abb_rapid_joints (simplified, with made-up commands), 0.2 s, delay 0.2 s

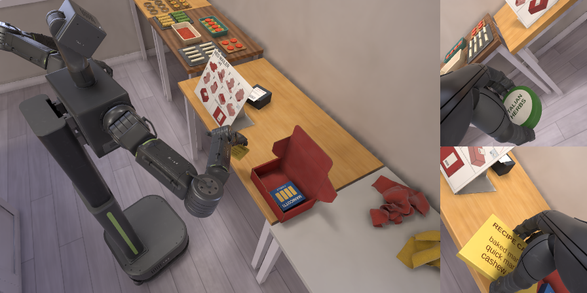R joints 19 81 -38 127 46 -49 44, 439 -306 1004, 2 0 -100, 98 17 2, 70, tips 12 -2 104, 17 81 107, 4 79 105, -11 80 102, -23 78 90. L joints 57 126 -97 117 131 -21 -53, 250 523 1012, 0 0 -100, -98 17 0, 52, tips 12 -5 105, 19 -70 105, 3 -69 105, -11 -63 102, -23 -65 92. Torso joints 829. Base. Camera -101 -804 1884, 43 47 -77, 74 -67 1
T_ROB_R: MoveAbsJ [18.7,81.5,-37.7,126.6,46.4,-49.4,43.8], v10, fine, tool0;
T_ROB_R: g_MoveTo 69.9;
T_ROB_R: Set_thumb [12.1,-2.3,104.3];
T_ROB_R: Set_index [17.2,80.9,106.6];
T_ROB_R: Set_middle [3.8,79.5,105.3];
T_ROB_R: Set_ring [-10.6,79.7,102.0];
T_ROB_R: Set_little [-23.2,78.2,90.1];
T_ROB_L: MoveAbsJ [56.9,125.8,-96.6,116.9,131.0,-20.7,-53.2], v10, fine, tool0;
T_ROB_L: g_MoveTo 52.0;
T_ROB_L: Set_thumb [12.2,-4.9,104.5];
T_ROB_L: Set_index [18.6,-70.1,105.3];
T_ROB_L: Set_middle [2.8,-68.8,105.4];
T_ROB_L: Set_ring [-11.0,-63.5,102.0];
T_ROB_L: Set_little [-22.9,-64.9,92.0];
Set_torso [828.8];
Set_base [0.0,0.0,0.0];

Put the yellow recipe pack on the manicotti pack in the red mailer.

T_ROB_R: MoveAbsJ [18.6,81.8,-37.7,126.4,46.7,-48.9,43.7], v300, fine, tool0;
T_ROB_R: g_MoveTo 55.2;
T_ROB_R: Set_thumb [10.9,15.5,105.2];
T_ROB_R: Set_index [17.2,76.2,107.4];
T_ROB_R: Set_middle [3.5,71.5,105.0];
T_ROB_R: Set_ring [-10.6,76.4,102.0];
T_ROB_R: Set_little [-23.3,78.2,90.1];
T_ROB_L: MoveAbsJ [56.4,126.0,-96.3,117.4,130.7,-20.3,-52.8], v300, fine, tool0;
T_ROB_L: g_MoveTo 37.2;
T_ROB_L: Set_thumb [13.1,-24.0,103.4];
T_ROB_L: Set_index [17.2,-58.0,104.2];
T_ROB_L: Set_middle [3.1,-62.2,104.4];
T_ROB_L: Set_ring [-11.0,-63.3,102.0];
T_ROB_L: Set_little [-22.9,-64.7,92.0];
Set_base [17.8,-61.2,-2.1];
